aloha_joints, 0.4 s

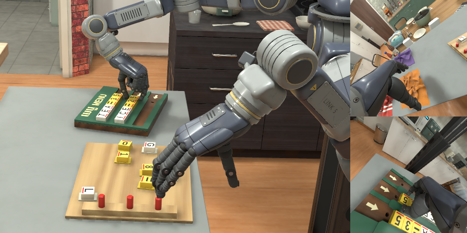R joints 39 79 -100 53 108 -107 -146, 457 -292 44, -2 1 -100, -95 32 2, 17, tips 15 24 124, 15 68 125, 7 45 63, -10 43 56, -22 42 51. L joints 81 68 -39 81 66 -97 -19, 428 549 248, 0 0 -100, -100 0 0, 96, tips 15 12 123, 21 -106 124, 4 -106 125, -13 -107 122, -28 -104 102. Torso joints 598. Base. Camera 596 1319 716, -15 -90 -41, -99 14 5
[1.418, 1.185, -0.679, 1.417, 1.147, -1.685, -0.340, 1.00, 0.015, 0.012, 0.123, 0.021, -0.106, 0.124, 0.004, -0.106, 0.125, -0.013, -0.107, 0.122, -0.028, -0.104, 0.102, 0.688, 1.377, -1.744, 0.931, 1.886, -1.874, -2.544, 0.18, 0.015, 0.024, 0.124, 0.015, 0.068, 0.125, 0.007, 0.045, 0.063, -0.010, 0.043, 0.056, -0.022, 0.042, 0.051, 0.598, 0.000, 0.000, 0.000]

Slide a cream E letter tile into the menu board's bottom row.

[1.418, 1.185, -0.678, 1.417, 1.147, -1.685, -0.340, 1.00, 0.015, 0.012, 0.123, 0.021, -0.106, 0.124, 0.004, -0.106, 0.125, -0.013, -0.107, 0.122, -0.028, -0.104, 0.102, 0.694, 1.390, -1.732, 0.949, 1.892, -1.887, -2.528, 0.22, 0.015, 0.022, 0.124, 0.015, 0.071, 0.125, 0.007, 0.044, 0.070, -0.010, 0.041, 0.061, -0.022, 0.040, 0.056, 0.598, 0.000, 0.000, 0.000]
